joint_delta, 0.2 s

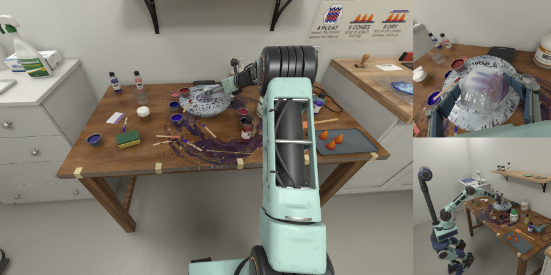R joints 7 50 -4 72 -105 -38 -100, 820 28 137, 67 46 -58, 58 -81 2, 113. Torso joints 256. Base. Head -4 45. Camera 2 129 615, 71 -5 -71, -7 -100 0

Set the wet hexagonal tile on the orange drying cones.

R521431506612563565461490
